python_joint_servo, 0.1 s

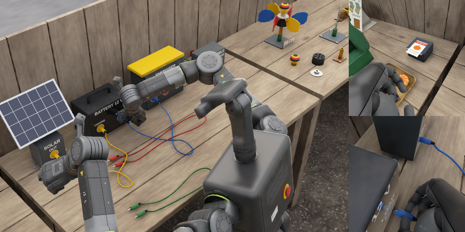R joints 122 26 -115 84 -96 87 -7, 639 -192 40, 49 19 -85, -25 -91 -34, 1, tips 19 34 106, 18 56 109, 7 45 63, -10 43 56, -22 42 51. L joints 153 71 -97 109 91 -95 86, 469 338 287, 21 -37 -90, -77 -64 8, 12, tips 17 -28 106, 17 -66 108, 6 -43 74, -10 -40 66, -21 -39 59. Torso joints 155. Base. Camera -244 975 1236, 38 -68 -63, -87 -49 0
right.servo_j([2.131, 0.449, -2.007, 1.458, -1.668, 1.527, -0.129])
right.gripper.move(0.001)
right.move_thumb(0.019, 0.034, 0.106)
right.move_index(0.018, 0.056, 0.109)
right.move_middle(0.007, 0.045, 0.063)
right.move_ring(-0.010, 0.043, 0.056)
right.move_little(-0.022, 0.042, 0.051)
left.servo_j([2.663, 1.231, -1.692, 1.906, 1.586, -1.665, 1.493])
left.gripper.move(0.012)
left.move_thumb(0.017, -0.028, 0.106)
left.move_index(0.017, -0.066, 0.108)
left.move_middle(0.006, -0.043, 0.074)
left.move_ring(-0.010, -0.040, 0.066)
left.move_little(-0.021, -0.039, 0.059)
torso.move(0.155)
base.move(0.000, 0.000, 0.000)

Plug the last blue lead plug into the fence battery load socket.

right.servo_j([2.124, 0.443, -2.006, 1.430, -1.671, 1.521, -0.147])
right.gripper.move(0.000)
right.move_thumb(0.019, 0.039, 0.104)
right.move_index(0.019, 0.051, 0.106)
right.move_ring(-0.011, 0.042, 0.056)
right.move_little(-0.021, 0.042, 0.051)
left.move_thumb(0.018, -0.027, 0.107)
left.move_middle(0.006, -0.043, 0.073)
